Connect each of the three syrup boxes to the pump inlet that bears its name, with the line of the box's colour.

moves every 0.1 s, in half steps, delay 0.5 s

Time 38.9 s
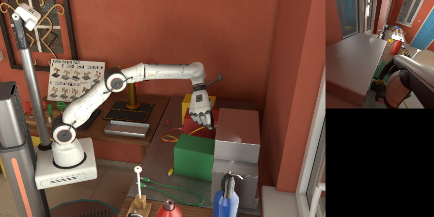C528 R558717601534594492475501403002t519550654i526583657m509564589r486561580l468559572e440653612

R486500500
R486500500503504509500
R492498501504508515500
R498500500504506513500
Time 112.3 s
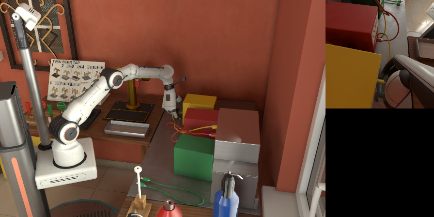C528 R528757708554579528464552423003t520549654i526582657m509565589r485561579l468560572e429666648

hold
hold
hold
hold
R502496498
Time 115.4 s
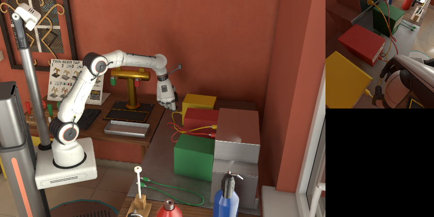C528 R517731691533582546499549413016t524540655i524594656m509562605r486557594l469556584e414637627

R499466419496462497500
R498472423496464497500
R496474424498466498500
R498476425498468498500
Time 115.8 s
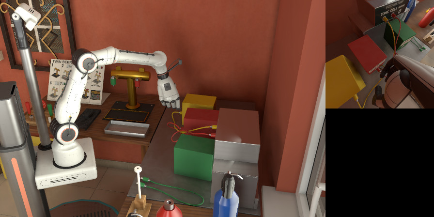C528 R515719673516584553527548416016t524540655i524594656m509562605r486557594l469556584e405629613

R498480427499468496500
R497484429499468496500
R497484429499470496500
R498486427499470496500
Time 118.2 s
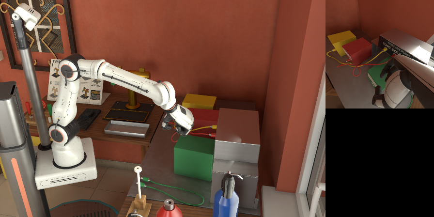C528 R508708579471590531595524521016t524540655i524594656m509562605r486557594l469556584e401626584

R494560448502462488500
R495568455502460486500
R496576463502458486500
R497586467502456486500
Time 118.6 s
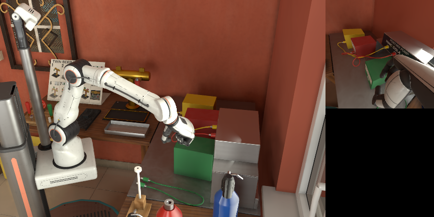C528 R507715565472593525588514545016t524540655i524594656m509562605r486557594l469556584e408630577

R500590476502454486500
R501592482502456486500
R500574490502464488500
R499556496502472490500
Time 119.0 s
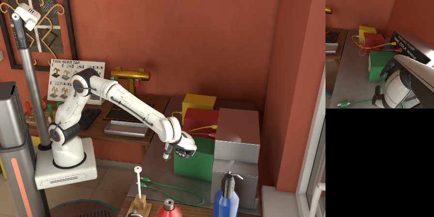C528 R506728553475595519572505569016t524540655i524594656m509562605r486557594l469556584e417637567

R500528500
R498506502498496500500
hold
hold
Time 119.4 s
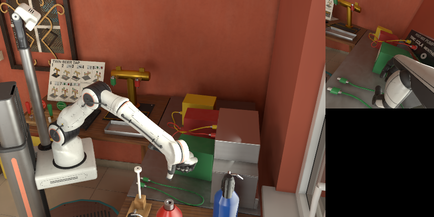C528 R506745548479597514548498587016t524540655i524594656m509562605r486557594l469556584e428649559

hold
hold
hold
R497498504
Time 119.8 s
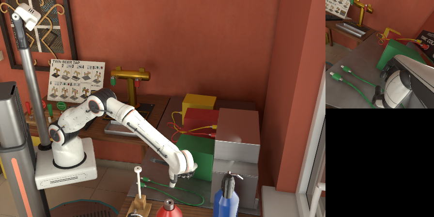C528 R506756547482598512533495594016t524540655i524594656m509562605r486557594l469556584e432654557

hold
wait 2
R495510505500498498500
R492524509500494498500
R492536513500492500500
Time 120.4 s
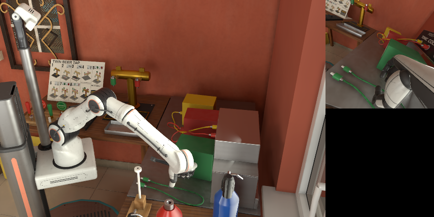C528 R506756547482598512533495594016t524540655i524594656m509562605r486557594l469556584e432654557

R492538515500492500500
R492534511500494500500
R495526503
R498520500
R498514500
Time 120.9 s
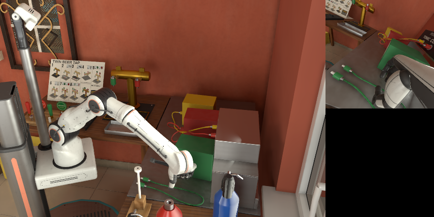C528 R505758548482598511531495595016t524540655i524594656m509562605r486557594l469556584e432654557

R498508500
hold
R498500502
Rt500502500i500497500
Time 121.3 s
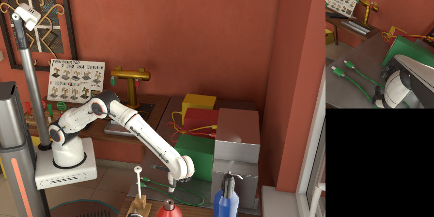C528 R504766550481598511527495596016t524540655i524594656m509562605r486557594l469556584e435657557

Rt500504500i500495500
hold
Rt500504500i500495500
Ri500495500
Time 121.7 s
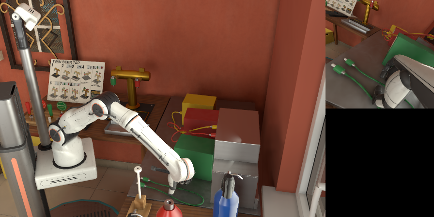C528 R504768549481598510527495596016t524540654i524594656m509562605r486557594l469556584e435658557

Ri501495500
Rt500503500i501495500
Rt500504500i501495500
Rt500504500i500495500
Rt500504500i500495500
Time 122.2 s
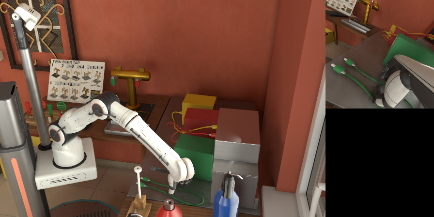C528 R504768549481598510527495596011t524543655i525589657m509562605r486557594l469556584e435658557

Rt500504500i500495500
Rt500504500i501495500
Rt500505500i501494500
Rt500505499i501494499
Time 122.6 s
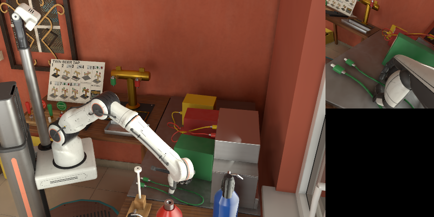C528 R504768549481598510527495596006t524545655i526584657m509562605r486557594l469556584e435658557

Rt500505500i501495499
Rt500505500i500496499
Rt500505500
Rt500506497i501493496m500500499r500500499
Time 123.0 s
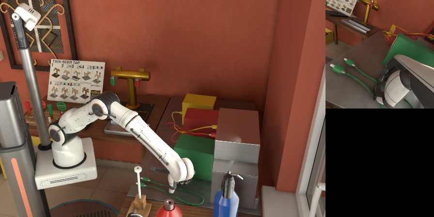C528 R504768549481598510527495596000t524550655i526578657m509562605r486557594l469556584e435658557

Rt502519489i504481487m500500496r500500496l501501497
R500496502t505529481i507472478m500500495l501501496
R498472502t505532479i507469475m500500495r500500496
R498446502t505532479m500500495r500500496l501501496
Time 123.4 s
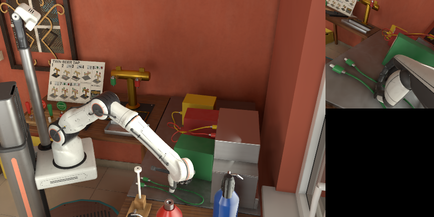C528 R504768549481598510527495596000t525553655i527574658m509562605r486557594l469556584e435658557

R500428500500502498500m500500496r500500496
R500424498500504498500m500500496r500501496l501501497
R500432498498506500500m500500496r500501496l500501497
R502448498500506500500m500500496r500501496l500501497
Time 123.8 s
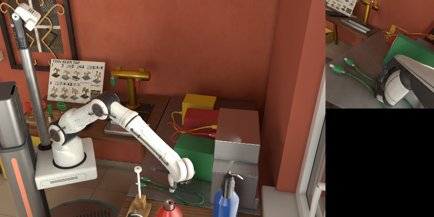C528 R504768550481598511527495596000t525554655i527573658m509562602r486557591l470556582e435658557

R502470500m500500496r499501496l500501497
Rm500501496r499501497l500501497
Rr499501497
Rm500502498r500502498
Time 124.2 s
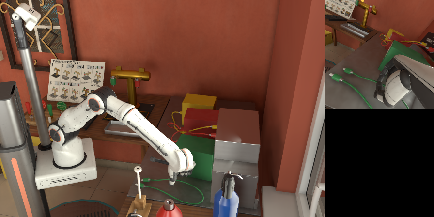C528 R505754549483598511528494596000t525555655i527573658m509562596r486557586l470557578e431652559

R498494500l500500499
R502472498498504498500r500502499
R505444497499510496500
R509420495497516495500
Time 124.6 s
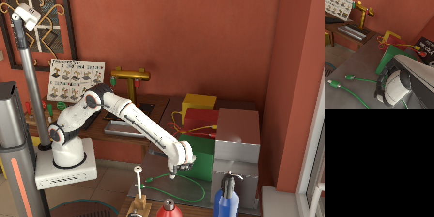C528 R506747549483598511531494595000t525555655i527573658m509562591r486559581l470559574e429650560

R511408492497520493500
R514402488497524493500
R516400486497526491500
R516404488495528491500
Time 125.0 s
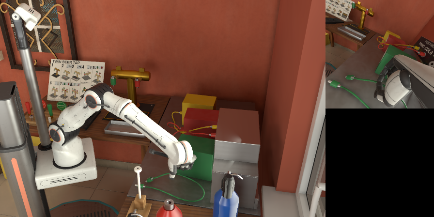C528 R506746549484598511532495595000t525555655i527573658m509564589r486560579l469559572e429649560

R518406489493532491500
R518408489493532491500
R520410487493534491500
R520416487493534493500
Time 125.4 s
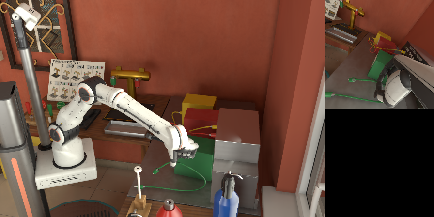C528 R509730547488599511543495590000t525555655i527573658m509564589r486561579l469559572e421642563

R518418487493536493500
R518422489491536492500
R518428491491536492500
R518434491491536494500
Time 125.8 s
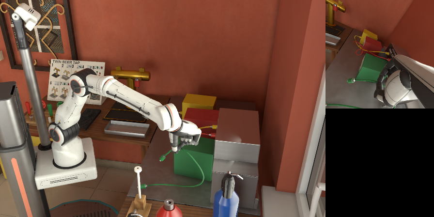C528 R514706543498600509564495576000t525555655i527573658m509564589r486561579l469559572e413635567

R516438490491536494500
R514444490490534496500
R514446490490536496500
R513452492490536496500
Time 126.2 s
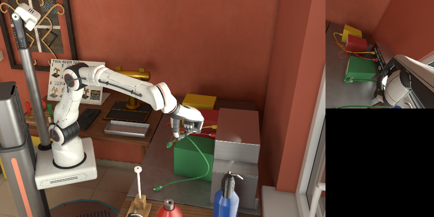C528 R520689540504600503582495557000t525555655i527573658m509564589r486561579l469559572e407630572

R511458494492536499500
R511464494492536499500
R509470495494536499500
R507476497494536499500
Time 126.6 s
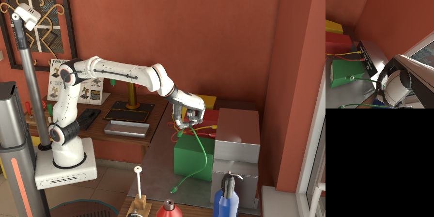C528 R523677537507600497593495536000t525555655i527573658m509564589r486561579l469559572e402627577

R502486498496536499500
R498498502498536500500
R493508503500536500500
R489518508504536501500
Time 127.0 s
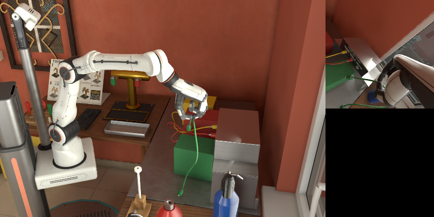C528 R526667535506599490599495509000t525555655i527573658m509564589r486561579l469559572e400626581

R482528511506536499500
R479536515509536495500
R477540515509534493500
R473546518511534494500t505532479
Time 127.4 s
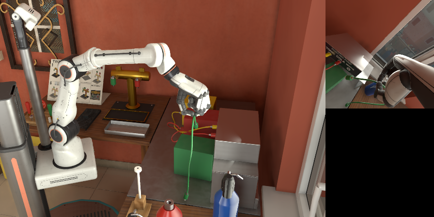C528 R528663534503599487598494482000t525555655i527573658m509564589r486561579l469559572e399625584

R470550520511532494500
R470552521511532492500
R470552521510532491500
R470554521510530491500
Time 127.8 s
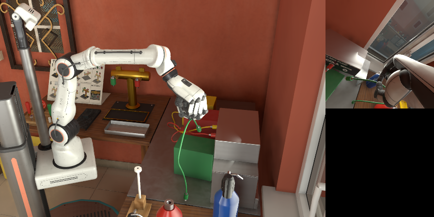C528 R525668536501600490589495455000t525555655i527573658m509564589r486561579l469559572e395624587

R470554521508528491500
R468556521508528491500
R470554523508528491500
R470556523508526491500
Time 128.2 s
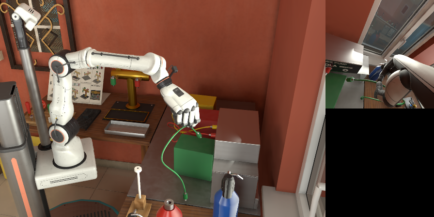C528 R519680541507600499573494432000t525555655i527573658m509564589r486561579l469559572e388622590

R470554521506524491500
R468554523504526490500
R468556525504526490500
R470554523503524492500
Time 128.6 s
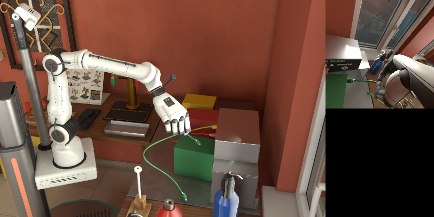C528 R513692546515599503556494417000t525555655i527573658m509564589r486561579l469559572e380621593

R468560525503526492500
R465564529503528494500
R463566530503528494500
R458572534503530496500
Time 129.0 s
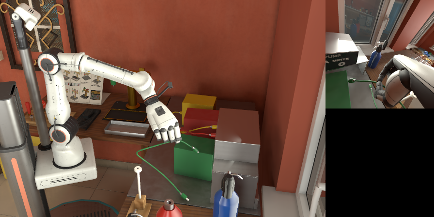C528 R508703551522597504541494409000t525555655i527573658m509564589r486561579l469559572e375621594

R455578537500530500500
R455578541499530504500
R455576541501530504500
R453574541503528505500
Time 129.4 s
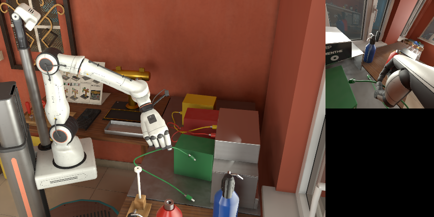C528 R500717557530595500519494402000t525555655i527573658m509564589r486561579l469559572e373621594

R451576543503526507500
R452572543505524509500
R452572543504522511500
R455566539504520511500
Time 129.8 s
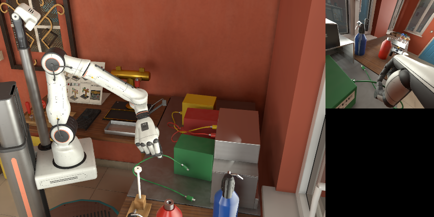C528 R491733565531595493497494400000t525555655i527573658m509564589r486561579l469559572e379621595

R457560538506518511500
R467546529507512509500
R476534520505508509500
R481524515505506507500
